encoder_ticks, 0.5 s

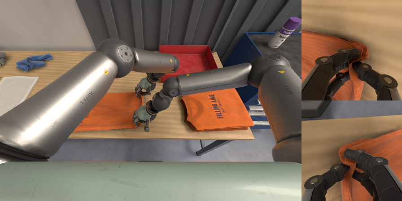R joints 80 24 -109 113 -43 -15 80, 392 66 851, 0 47 -88, 0 88 47, 6, tips 0 -12 144, 23 -4 144, 0 12 147, -23 4 146. L joints 91 -21 -143 50 -76 26 -112, 578 65 849, 0 47 -89, -1 -89 -47, 3, tips 0 9 143, 23 3 144, 0 -12 146, -23 -1 146. Torso joints 767. Base. Head 0 57. Camera 126 -1 1480, 54 0 -84, 0 -100 0
2959,2317,809,3333,1554,1882,2961,6,0,-12,144,23,-4,144,0,12,147,-23,4,146,3087,1811,420,2613,1188,2340,777,3,0,9,143,23,3,144,0,-12,146,-23,-1,146,767,0,0,2048,2048,2700

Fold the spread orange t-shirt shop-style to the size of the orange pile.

2956,2326,794,3329,1537,1877,2952,0,0,3,137,23,-7,142,0,0,143,-23,-4,142,3062,1798,421,2573,1214,2347,777,0,0,-3,137,23,5,143,0,-2,143,-23,6,143,767,0,0,2048,2048,2700
